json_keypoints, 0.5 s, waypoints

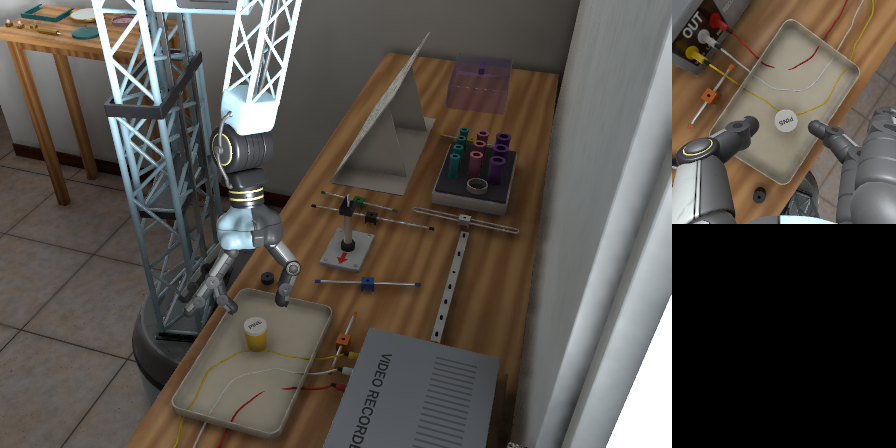R 261 -592 114, 10 -38 -92, -94 -34 4, 67, tips 0 -46 176, 30 119 162, 0 44 178, -30 124 157. Camera 499 -1423 937, -9 79 -61, 99 11 0
{"arm": {"points": [248.9, -546.7, 224.8, 301.6, -577.5, 112.7, 220.0, -607.3, 116.2], "thumb": [0.0, -46.3, 175.5], "index": [30.3, 118.6, 162.3], "middle": [0.0, 44.0, 177.6], "ring": [-30.3, 124.5, 157.1]}}

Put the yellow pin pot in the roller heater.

{"arm": {"points": [244.9, -552.6, 207.9, 297.2, -584.7, 95.7, 214.0, -612.5, 99.3], "thumb": [0.0, -47.3, 175.5], "index": [30.3, 124.2, 156.6], "middle": [0.0, 44.3, 177.6], "ring": [-30.3, 124.4, 157.2]}}
